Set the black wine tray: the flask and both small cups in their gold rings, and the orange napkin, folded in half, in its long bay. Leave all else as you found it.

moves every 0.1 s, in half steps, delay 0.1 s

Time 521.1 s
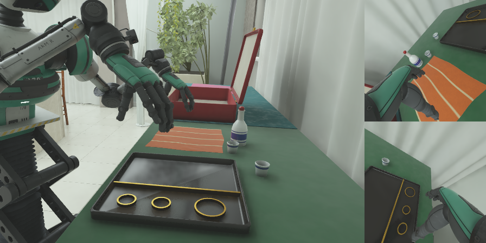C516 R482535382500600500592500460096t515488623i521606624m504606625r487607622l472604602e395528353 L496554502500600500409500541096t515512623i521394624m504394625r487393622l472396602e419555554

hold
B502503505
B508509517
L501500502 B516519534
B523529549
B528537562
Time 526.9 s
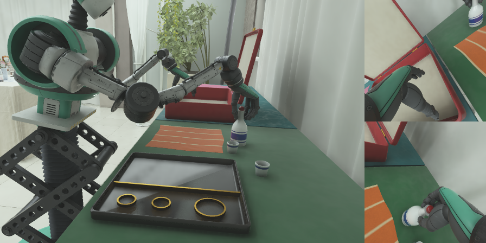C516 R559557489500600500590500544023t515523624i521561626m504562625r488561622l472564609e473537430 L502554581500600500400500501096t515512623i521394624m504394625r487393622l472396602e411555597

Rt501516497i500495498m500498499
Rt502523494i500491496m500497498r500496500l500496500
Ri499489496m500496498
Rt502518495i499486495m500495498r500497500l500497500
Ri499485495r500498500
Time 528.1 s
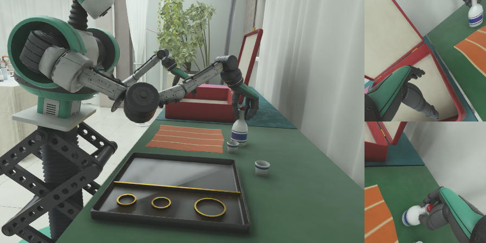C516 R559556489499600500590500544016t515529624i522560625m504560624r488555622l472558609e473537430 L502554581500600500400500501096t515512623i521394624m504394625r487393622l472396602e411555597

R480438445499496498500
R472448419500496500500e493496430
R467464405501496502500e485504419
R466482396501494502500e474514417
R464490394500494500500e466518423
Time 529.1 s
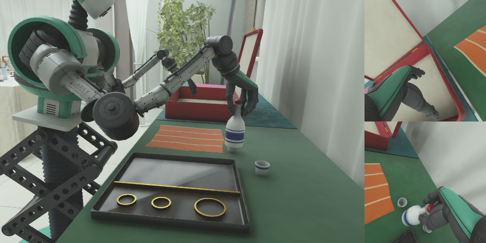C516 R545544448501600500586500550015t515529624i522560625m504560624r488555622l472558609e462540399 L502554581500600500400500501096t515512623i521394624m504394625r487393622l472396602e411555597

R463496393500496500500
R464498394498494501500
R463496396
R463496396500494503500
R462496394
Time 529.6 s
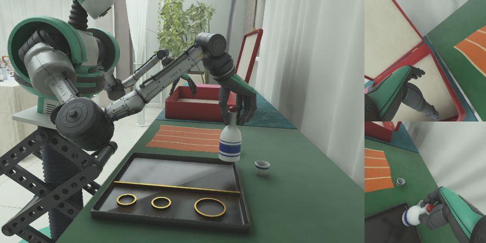C516 R536544421501600500584500554015t515529624i522560625m504560624r488555622l472558609e449540384 L502554581500600500400500501096t515512623i521394624m504394625r487393622l472396602e411555597

R463498393500496500500
R464498394500496500500
R464504397500496500500
R465512402498496501500
R469520414
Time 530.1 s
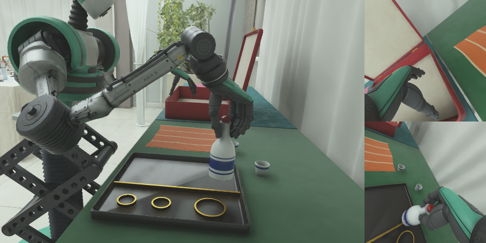C516 R527544394501600500582499557015t515529624i522560625m504560624r488555622l472558609e436537374 L502554581500600500400500501096t515512623i521394624m504394625r487393622l472396602e411555597

R475522429
R485514459
R494504485
hold
hold
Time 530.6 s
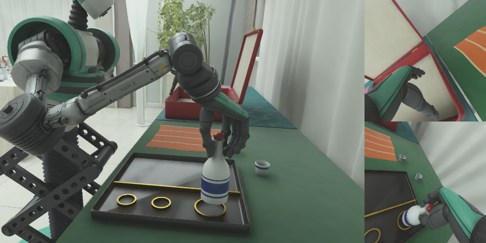C516 R522548379500600500581500558015t515529624i522560625m504560624r488555622l472558609e429537370 L502554581500600500400500501096t515512623i521394624m504394625r487393622l472396602e411555597

hold
R494504499
R490512497
R490514497
R493510498
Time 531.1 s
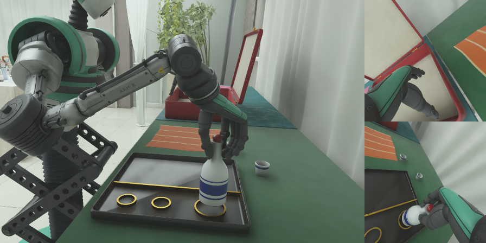C516 R521550379500600499581500558015t515529624i522560625m504560624r488555622l472558609e428537370 L502554581500600500400500501096t515512623i521394624m504394625r487393622l472396602e411555597

R497512500
R498516501
R498516501
R499514498
R500508500
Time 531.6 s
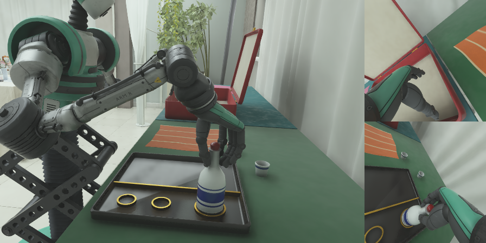C516 R520554378500600499581500558015t515529624i522560625m504560624r488555622l472558609e426539371 L502554581500600500400500501096t515512623i521394624m504394625r487393622l472396602e411555597

hold
hold
hold
R498498501t502510498i499493498m500498500
Rt501500500i500499500m500499500
Rt500499500i500501500m500501500r500501500l500501500
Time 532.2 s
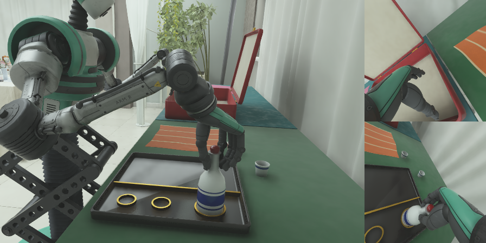C516 R520555378500600499581500558016t515529624i522560625m504560625r488555622l472558609e426539371 L502554581500600500400500501096t515512623i521394624m504394625r487393622l472396602e411555597

R500500500t500499500i500502500m500502500r500502500l500502500
Rt500499500i500502500m500503500r500503500l500503500
Rt500498500i500503500m500503500r500504500l500504500
Rt500497500i500506500m500506500r500508500l500507500
Rt500497500r500508499l500508500
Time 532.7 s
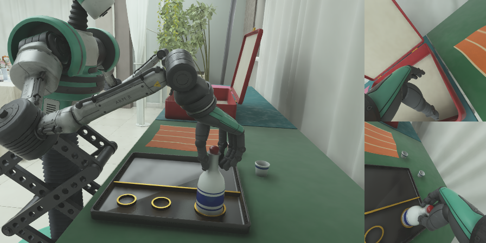C516 R520555378500600499581500558023t515525624i522563626m504563625r488558622l472561609e426539371 L502554581500600500400500501096t515512623i521394624m504394625r487393622l472396602e411555597

Rr500509500l501508500
Rt500501500
Rt500503500m500501501r500503500
Ri499500500
Rm500501500
hold
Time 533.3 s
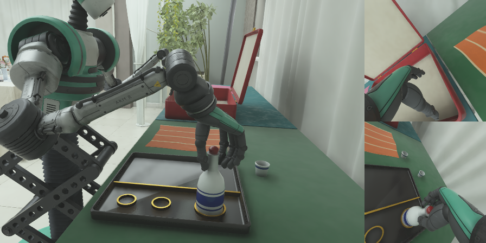C516 R520555378500600499581500558029t515524625i521568626m504568626r488569621l473571610e426539371 L502554581500600500400500501096t515512623i521394624m504394625r487393622l472396602e411555597

hold
R500480500t500496500i500505500m500505500r500505500l500505500
R500460500t500489500i500511500m500511501r500511500l500511500
R501442502t500484499i500514499m500514500r500512500l500512500
R505440506t500489500i500510500r500510500
R518448521500504500500t500495500l500505499
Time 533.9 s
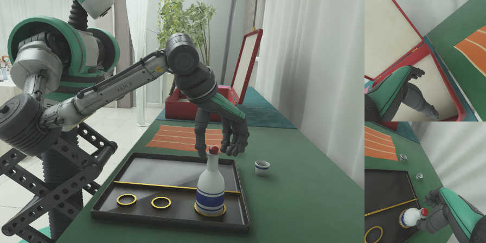C516 R520547379500600499581500558053t515512624i521580625m504580626r487580621l473582610e428537370 L502554581500600500400500501096t515512623i521394624m504394625r487393622l472396602e411555597

R535466541500510500500
R552494561502514499500l500502500
R563518573502516499500
R567538575500518500500
R566548573500520500500
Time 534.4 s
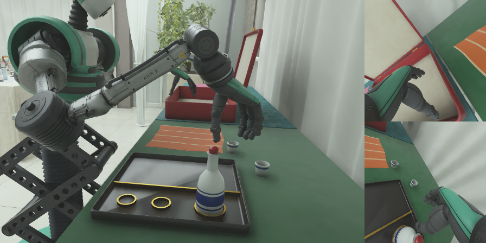C516 R532544392500600500587500550058t515510624i521583626m504583625r487584621l473586609e438535374 L502554581500600500400500501096t515512623i521394624m504394625r487393622l472396602e411555597

R565554574502518499500
R563556575500518497500
R565556574499518498500
R565554574499518498500
R566550576502516499500
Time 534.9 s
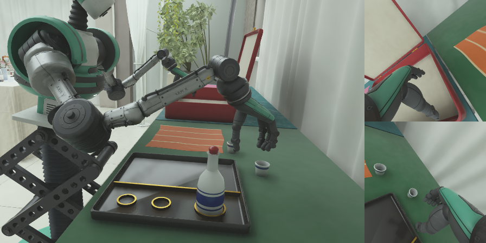C516 R548557410500600500594501535058t515510624i521583626m504583625r487584621l473586609e449541385 L502554581500600500400500501096t515512623i521394624m504394625r487393622l472396602e411555597

R563546575502512499500
R558536569
R550524558499502498500
R531512535
hold
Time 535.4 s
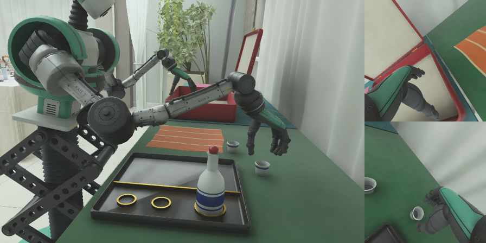C516 R563566427500600500596500529058t515510624i521583626m504583625r487584621l473586609e461542399 L502554581500600500400500501096t515512623i521394624m504394625r487393622l472396602e411555597

R500502500
hold
hold
hold
R498516494t500503500i500499500m500499500r500499500l500499500
R499532488t500508500i500497500m500498500
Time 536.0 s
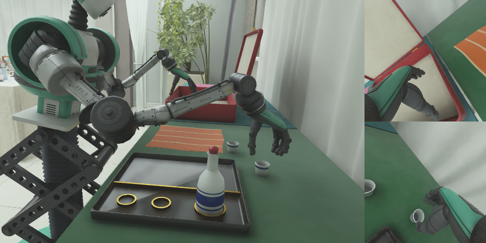C516 R564566428500600500596500529058t515510624i521583626m504583625r487584621l473586609e462542401 L502554581500600500400500501096t515512623i521394624m504394625r487393622l472396602e411555597

R499544488t500502500i500499500m500499500
R501542494t500498500
R500540500
R498534501t500498500
R498520501
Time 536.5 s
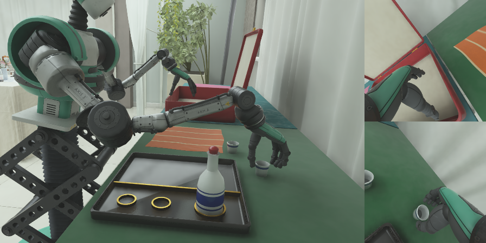C516 R564576426500600500596500529055t515512625i521582626m504582625r487583621l473585609e460545401 L502554581500600500400500501096t515512623i521394624m504394625r487393622l472396602e411555597

R499508498
hold
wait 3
Rt500505500i500495500m500494500r500494500l500495500
Rt500511500i500489500m500489500r500489500l500490500
Rt500512500i500488500m500488500r500488500l500490500
